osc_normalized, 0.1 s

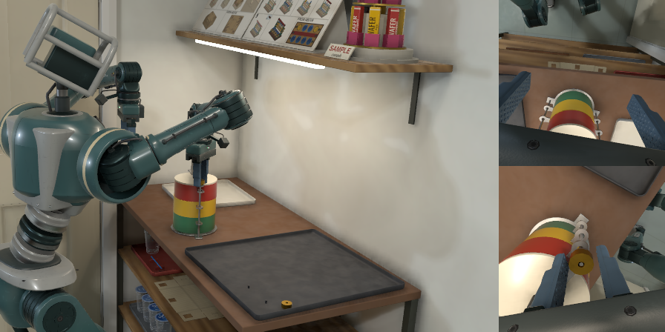R 442 -77 187, 0 -1 -100, -93 -37 1, 33. L 281 72 296, -1 1 -100, 43 90 0, 110. Base. Camera -782 -1447 725, 70 67 -26, 70 -71 5

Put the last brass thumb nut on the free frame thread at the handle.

[-0.005, -0.020, 0.093, 0.000, 0.000, 0.029, 0.32, 0.000, 0.000, 0.000, 0.000, 0.000, 0.000, -1.00, 0.000, 0.000, 0.000]
